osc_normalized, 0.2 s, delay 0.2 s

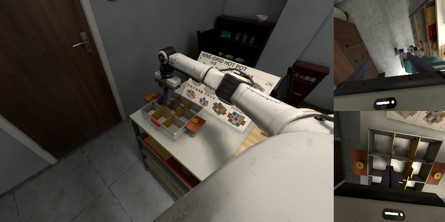R 599 -366 86, 0 0 -100, -98 -21 0, 3. L 301 322 497, 0 0 -100, 0 -100 0, 128. Base. Head -34 45. Camera 137 -46 573, 59 -40 -70, -57 -82 0

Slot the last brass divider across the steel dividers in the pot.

[0.000, 0.000, 0.000, 0.000, 0.000, 0.000, 0.75, 0.000, 0.000, 0.000, 0.000, 0.000, 0.000, -1.00, 0.000, 0.000, 0.000, 0.000, 0.000]
